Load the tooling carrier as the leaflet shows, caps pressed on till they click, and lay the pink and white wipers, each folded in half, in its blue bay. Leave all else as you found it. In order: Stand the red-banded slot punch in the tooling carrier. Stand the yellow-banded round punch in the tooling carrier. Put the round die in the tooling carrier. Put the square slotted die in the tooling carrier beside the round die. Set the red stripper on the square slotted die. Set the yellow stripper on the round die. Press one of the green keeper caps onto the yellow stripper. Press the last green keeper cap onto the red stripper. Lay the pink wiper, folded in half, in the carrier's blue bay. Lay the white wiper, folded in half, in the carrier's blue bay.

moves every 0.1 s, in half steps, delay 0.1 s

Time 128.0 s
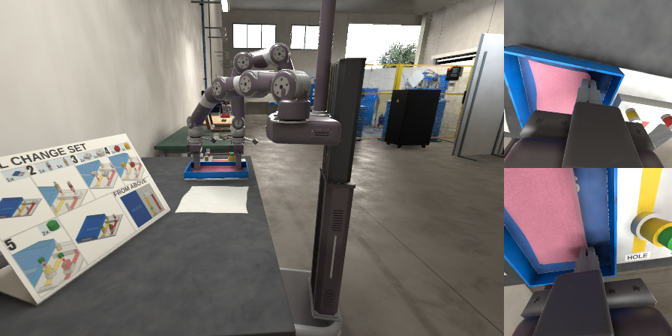C517 R486594558500600500492500600003e494467558 L434594554500600500492500600003e475497515

hold
hold
hold
hold
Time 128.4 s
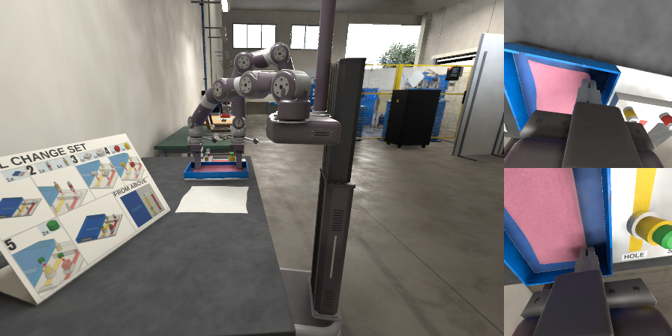C517 R487594558500600500492500600003e494467558 L434594555500600500492500600003e475497516

hold
R501498497
L501498496
hold
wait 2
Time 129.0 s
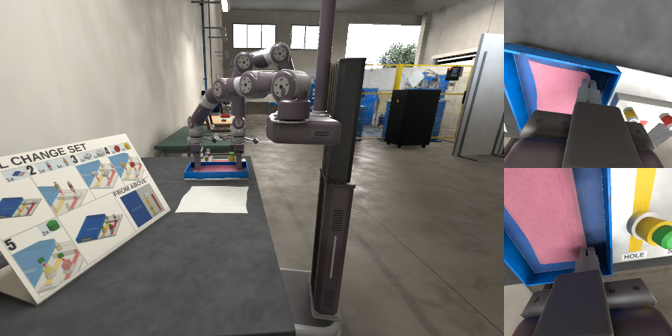C517 R486594558500600500492500600003e494467558 L434594555500600500492500600003e475497515

R501500502501500502527 L501498502500502500527
R501498504 L502496506
R501490504 L501490504500500500500
R502480499 L504480499
R502460487 L504460486
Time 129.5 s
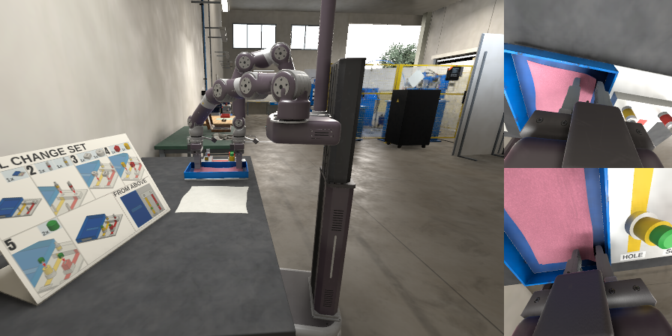C517 R486593559500600500492500600030e496465558 L433593556500600500493500600030e476496516

R502444474500498500500 L505444471500498500500
R502442468500484500500 L508440441500484500500
R500452468499470498500 L512450414500470500500
R499466465499462498500 L516464398500462500500
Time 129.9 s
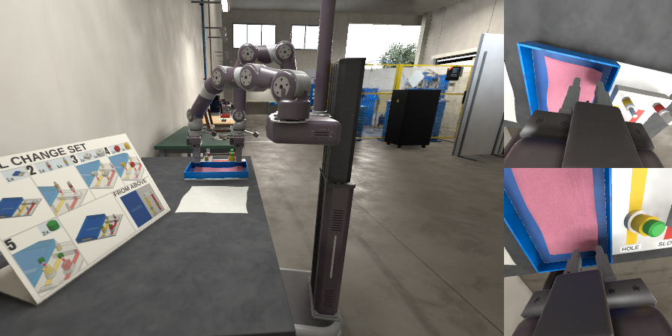C517 R486583555499600500485500599030e499455554 L435582547500600500485500599030e475477511

R495478459500460500500 L518476393499460498500
R494484456500460500500 L522484390499460498500
R494488456500462500500 L524490390499460498500
R492492454500462500500 L526494391498460501500
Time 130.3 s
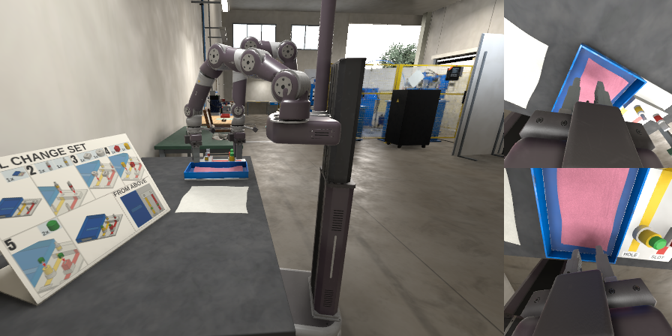C517 R485578546500600500455500589030e501452547 L439578523500600501455499589030e473464500

R489496453500460500500 L526496391498460501500
R486498450500460500500 L529498392499460498500
R486502450500462500500 L531502394499460498500
R482506449498462501500 L532508397497460499500
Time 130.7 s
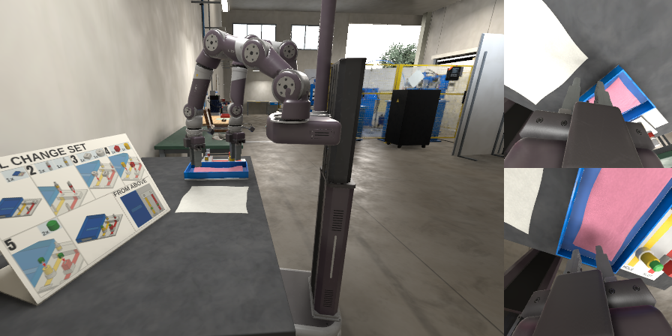C517 R482578536500600501431500573030e500453540 L444577501500600501432499573030e472457488

R484510449498462501500 L534512401498460501500
R481514447498462501500 L537516404500460500500
R479518446500462500500 L537520406500460500500
R476520445500460500500 L538522408497460499500
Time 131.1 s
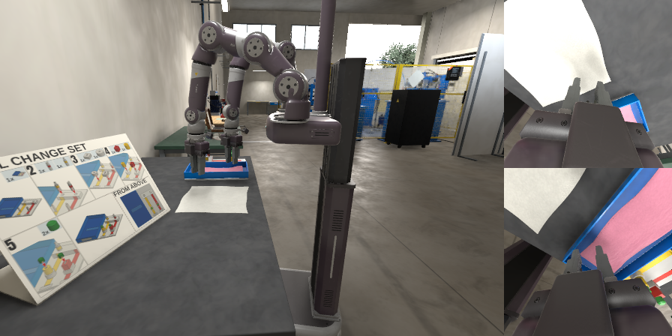C517 R478581526500600500416500554030e498458533 L450580483500600501416499554030e469456476

R475522443499460503500 L538524410497460499500
R475522441499462503500 L540524414500460500500
R477520440498462501500 L543522417500460500500
R476520436498462501500 L542522420500462500500
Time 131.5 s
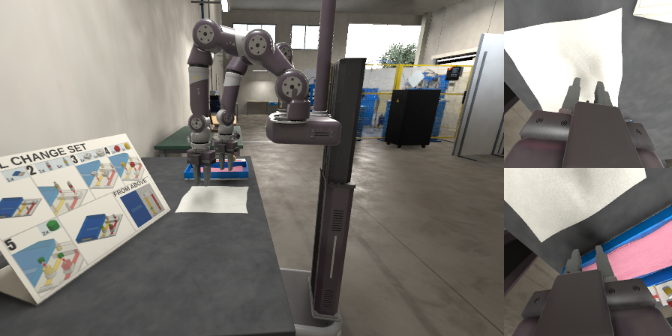C517 R472586514500600501404500528030e496464525 L458585465500600500404500528030e467459463

R476520438498462501500 L539520425500464500500
R480516450498470501500 L532516442500470500500
R485510465498480501500 L523512461498478501500
R493504483499490503500 L513506481498488501500
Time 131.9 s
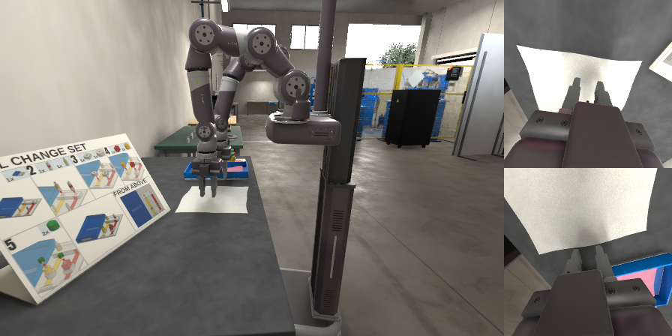C517 R467590502501600500400501504030e494470519 L465589451500600501400500505030e467462451

hold
R503498503500500500500 Le479500500
hold
hold
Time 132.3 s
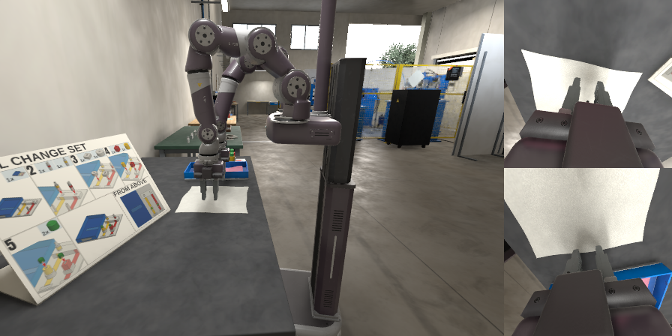C517 R467590501500600500400500501030e494471519 L466589450500600500400500501030e467462450

hold
hold
R503498503 L503498503
R504498505 L504498505
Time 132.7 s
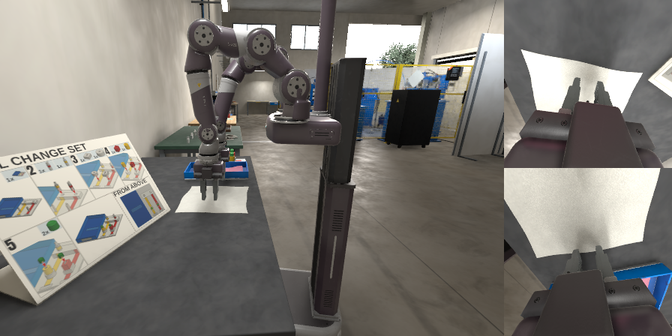C517 R467590501500600500400500501030e494471519 L466590450500600500400500501030e467462450

hold
hold
hold
R504514499500500500518 L511514494499500498518
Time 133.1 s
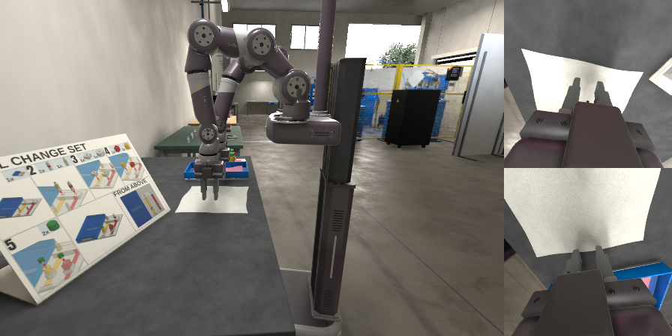C517 R467590501500600500400500501030e494470519 L466590450500600500400500501030e466463450

R508530498500502500500 L519528488
R508536498 L517534488500502500500
R506530498499502503500 L510530493
R504522501 L506522498
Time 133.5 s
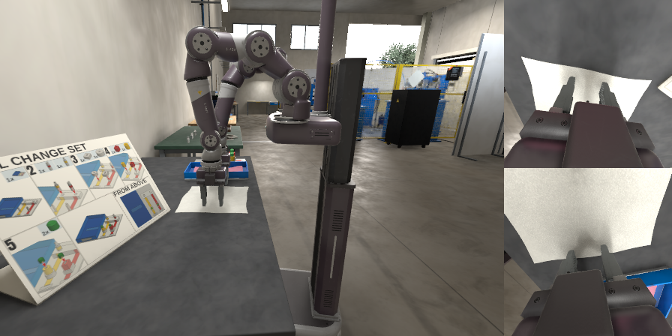C517 R468597500500600500400500502048e493476517 L469596448500600500400500502048e465469447

R503512501 L504512501
R501508502500500500500 L503508503
R503510501 L503510501
R503510501 L503510501
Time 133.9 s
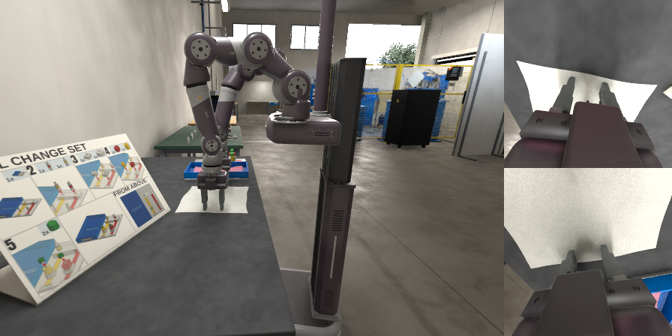C517 R468600501500600500400500502048e492478517 L469599448501600500400501502048e464472447

R503510501 L500510500
hold
hold
R503510501500500500490 L500510500500500500490
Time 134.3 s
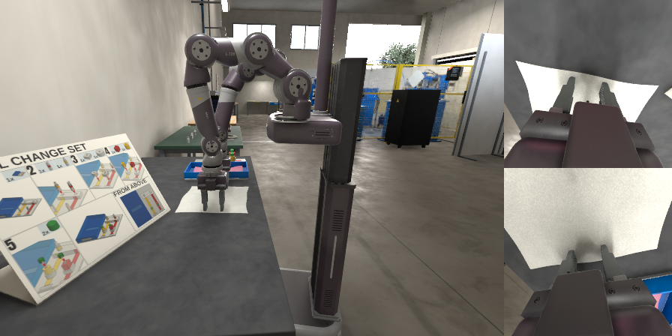C517 R468600501500600500400500502048e492479517 L469599448501600500400501502048e464472447

R503512501500500500490 L500510500501500502490
R500512500499500503490 L502512499501500502490
R500512500498500501490 L500512500500500500490
R500512500500500500490 L496512501500500500490
